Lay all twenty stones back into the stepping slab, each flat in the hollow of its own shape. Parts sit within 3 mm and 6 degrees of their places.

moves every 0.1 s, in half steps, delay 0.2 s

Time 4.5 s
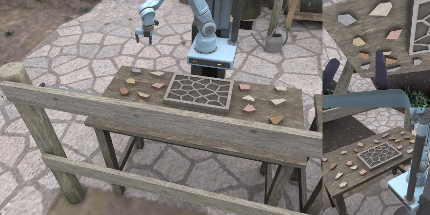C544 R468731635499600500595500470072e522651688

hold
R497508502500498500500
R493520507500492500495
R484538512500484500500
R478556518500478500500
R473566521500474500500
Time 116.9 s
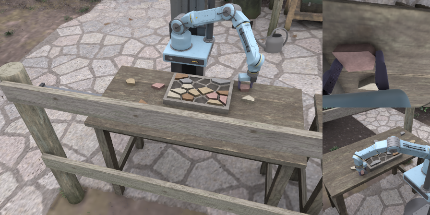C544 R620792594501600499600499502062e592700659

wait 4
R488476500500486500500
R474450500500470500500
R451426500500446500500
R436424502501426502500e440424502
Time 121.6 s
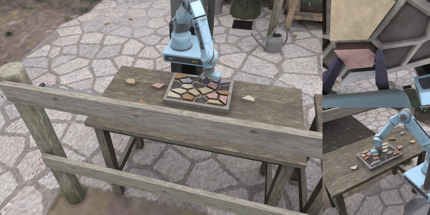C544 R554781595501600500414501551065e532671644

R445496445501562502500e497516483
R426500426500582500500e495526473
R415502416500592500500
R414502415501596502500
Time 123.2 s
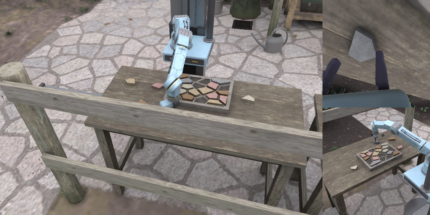C544 R501785540500600500588500547070e517714617

R500516500
R502530499
R500530500
R500520500500500500460
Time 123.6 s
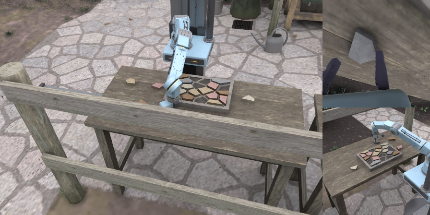C544 R500788540500600500588500547070e517715617

R497510499500500500460
R496504498498500501460
R499500498500500500460
R499500498500500500490
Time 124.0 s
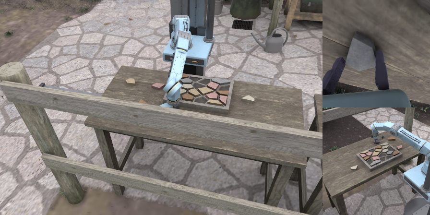C544 R500792540500600499588500547057e516718616

R499500498500500500490
R500500500500500500490
hold
hold
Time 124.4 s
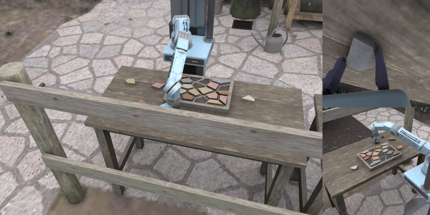C544 R500792540500600499589500546056e516718616

R512478509500486500500
R528452518500472500500
R548428531500450500500e537416529
R564426542500430500500
R577444551500420500500
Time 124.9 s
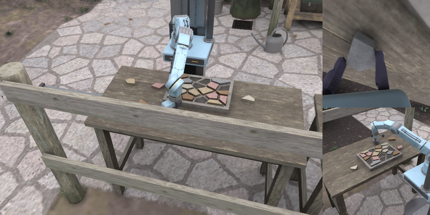C544 R504785543500600499580500560056e518712618

R579468555500418500500
R579488555502416499500
R579496555500418500500
R577504551500420500500
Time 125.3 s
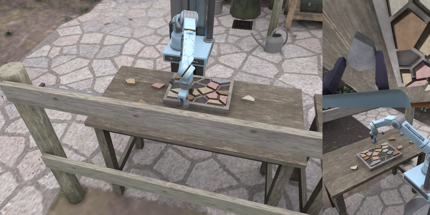C544 R520775554500600499531500595056e526692627

R573504549500422500500
R553504535500442500500
R534502524500464500500
R516502511500484500500
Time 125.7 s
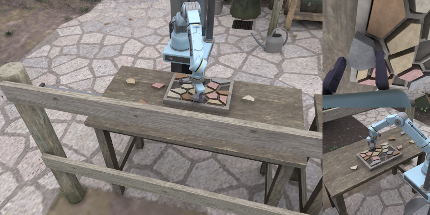C544 R536776565500600500472500596056e530683634

hold
hold
hold
hold
hold
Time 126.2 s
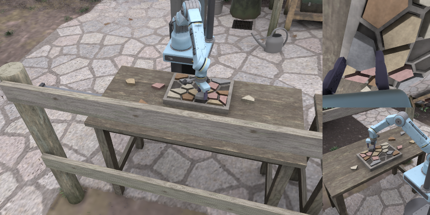C544 R540776568500600499462500592056e530681635

R497500499
hold
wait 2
R500512500
R498524501
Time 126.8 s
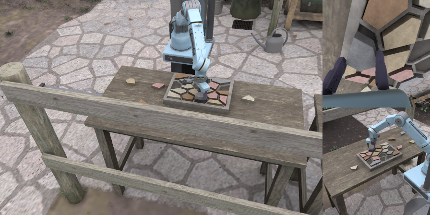C544 R539776568500600499462500593056e530681635

R498528501e509512492
R498526501e509512492
R500522500e503510493
R500516500e500508496
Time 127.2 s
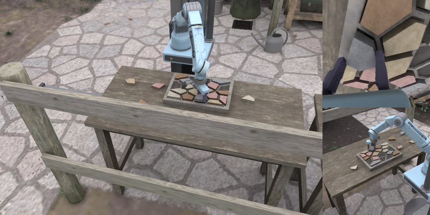C544 R539781568500600500462500593056e531683634

hold
hold
R500500500
hold
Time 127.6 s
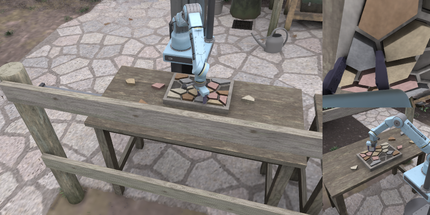C544 R539784568500600499462501592056e531685633

R500502500500500500510
R500502500500500500503
hold
R500500500
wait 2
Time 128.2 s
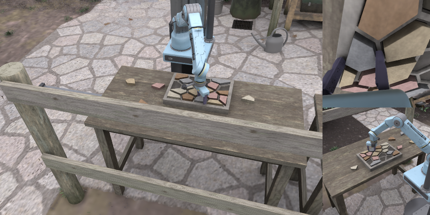C544 R539784568500600499462501592059e531685633

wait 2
R498476501
R494456501500506500500
R481462500498526501500
R466484495500548500508
R451496493500570500500
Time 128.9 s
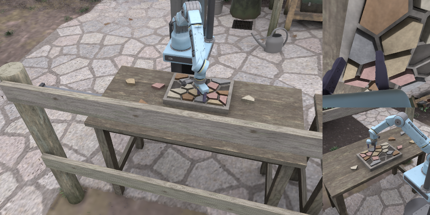C544 R538778568500600499466501594059e531682634

R436498492500586500500
R432500493500594500500
R430502494500596500500
R433500495500594500500e504512491
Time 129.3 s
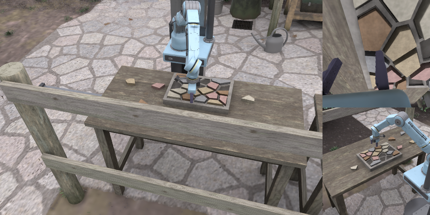C544 R526777566500600499522501598067e530682635

R432500493500596500500
R435500491500594500500
R431500491500596500500
R432500493500594500500
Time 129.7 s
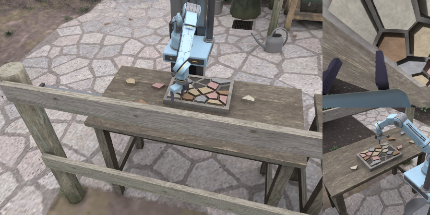C544 R511777565500600499582500558067e529684633

R435500494501594502500
R432502493501594502500e497532480
R432500493498594501500
R434500492498594501500
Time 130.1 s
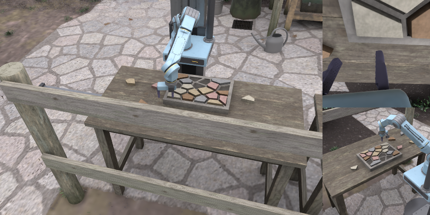C544 R498777563500600500600500497067e527689629

R434500492500594500500
R434502492500594500500
R430500494500596500500
R432500493500594500500e473546479
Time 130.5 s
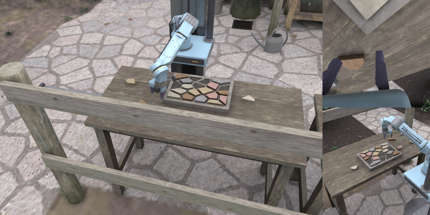C544 R483777561500600500573500432067e525697625

R432502493500594500500e468548480
R434504492500596500500e462548484
R430508494498596501500e454550484
R435524494498592501500e454554486
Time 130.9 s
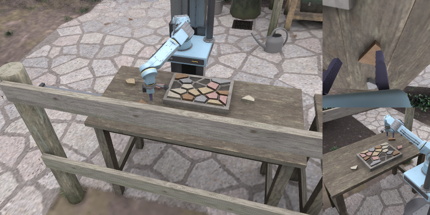C544 R467777559500600500499500400067e518707620

R439536493500588500500e450562488
R450536496500568500500
R467526497498544501500
R486512500498522501500
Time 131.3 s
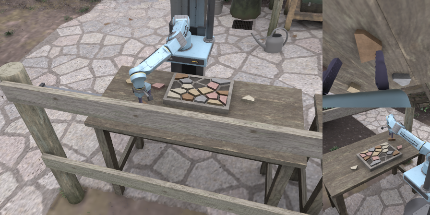C544 R452783557500600501436501423067e508719617

hold
R500500500
hold
R500504500
R501518497
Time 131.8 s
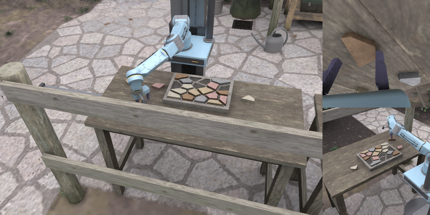C544 R450785557500600500426500433067e504723616

R501532497
R500532500
R500522500499500498460
R503512501499500498460
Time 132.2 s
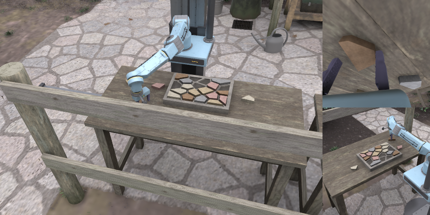C544 R450789557500600500426500433067e504726616

R502504503500500500460
R502500503501498502460
R500498500500498500490
R500500500500500500490
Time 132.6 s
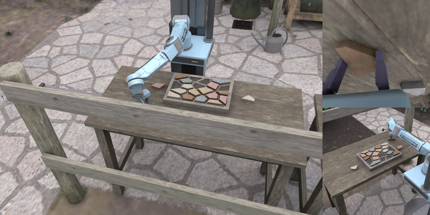C544 R450792557501600500426500433053e504727616

R500498500500500500490
R500498500500500500500
hold
hold
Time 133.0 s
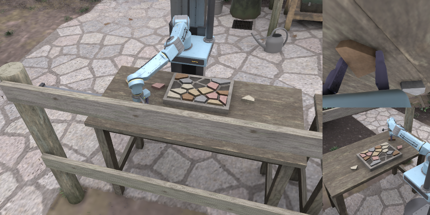C544 R450792557500600500427500432053e504727616

hold
hold
hold
R501498502
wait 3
R514478508500488500500
R531454519500472500500
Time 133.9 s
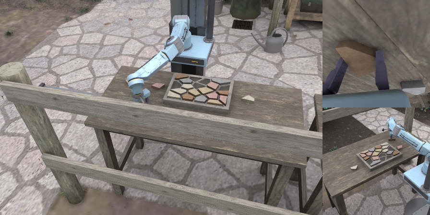C544 R450792557500600499427500432053e505726616

R555430532500452500500
R572424544502432499500e581400525
R585436553502420499500
R589462555503418501500
